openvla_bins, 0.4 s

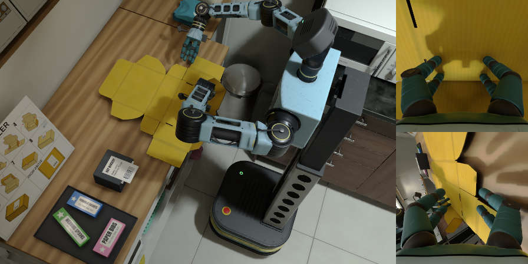R -47 -333 1903, -33 94 6, 14 -2 99, 58, tips 19 -37 131, 19 37 131, -19 37 131, -19 -38 131. L -16 -60 1799, -19 48 86, 35 -78 51, 72, tips 19 45 131, 19 -44 131, -19 -44 131, -19 44 131. Base. Camera 1520, 8 -52 -85

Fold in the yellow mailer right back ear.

108 154 123 128 128 128 132 128 128 128 128 128 128 128 128 128 128 128 128 128 129 128 130 123 131 164 127 127 128 128 128 128 128 128 128 128 128 128 128 128 128
